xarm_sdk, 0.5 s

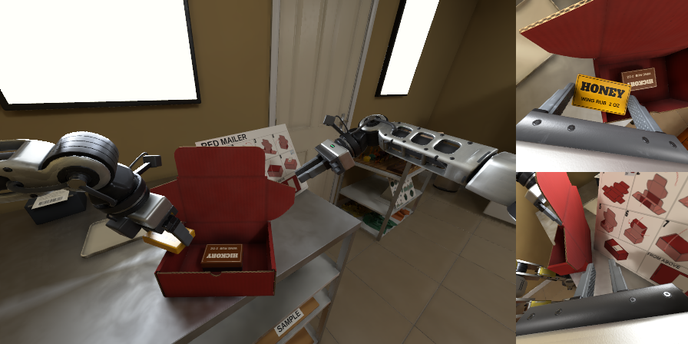R 555 -133 1046, -2 82 -58, 100 1 -1, 25. L 416 186 981, 35 -13 -93, -37 -93 -1, 94. Base. Camera 132 -2 1258, 90 -2 -43, -3 -100 0
right.set_servo_cartesian([554.9, -133.0, 1045.7, -178.6, -54.6, 89.6])
right.set_gripper_position(194)
left.set_servo_cartesian([415.8, 186.5, 980.8, -179.6, -21.8, -21.9])
left.set_gripper_position(729)
base.move(0.0, 0.0, 0.0)

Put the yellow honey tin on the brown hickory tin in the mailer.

right.set_servo_cartesian([554.8, -133.3, 1046.0, -178.7, -54.7, 89.6])
left.set_servo_cartesian([424.8, 78.2, 958.9, -179.7, -21.8, -1.2])
left.set_gripper_position(660)
